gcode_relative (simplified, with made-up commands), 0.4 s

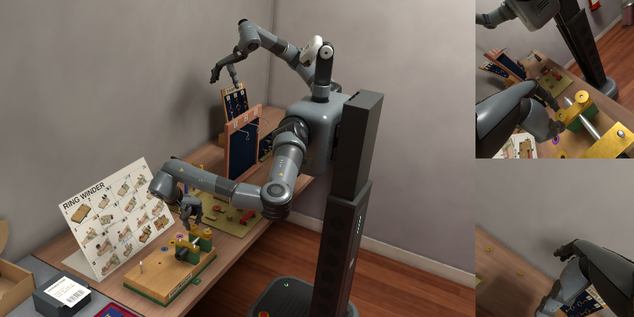R 502 -67 431, 0 0 -100, 100 0 0, 96, tips 17 -13 122, 29 106 123, 6 107 125, -18 107 121. L 277 481 126, -1 -2 -100, 12 99 -2, 9, tips 19 -29 123, 25 -63 124, 6 -45 63, -14 -43 56. Base. Camera -501 1527 1069, 44 -76 -47, -85 -52 4

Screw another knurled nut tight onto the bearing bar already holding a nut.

T2 G91 G1 X2.1 Y0.1 Z-1.0 A-0.2 B-0.1 C0.0 S0.0
